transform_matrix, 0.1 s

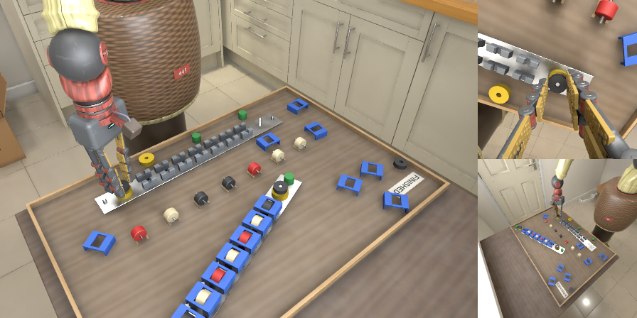R 403 -379 54, -1 1 -100, 18 -98 -1, 28. Base. Camera 940 -641 599, -48 57 -67, 78 63 -2
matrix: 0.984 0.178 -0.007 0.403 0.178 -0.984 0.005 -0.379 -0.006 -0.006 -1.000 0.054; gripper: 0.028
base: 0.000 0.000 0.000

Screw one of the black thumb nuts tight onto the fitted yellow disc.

matrix: 0.985 0.170 -0.001 0.403 0.170 -0.985 0.002 -0.380 -0.001 -0.003 -1.000 0.054; gripper: 0.043
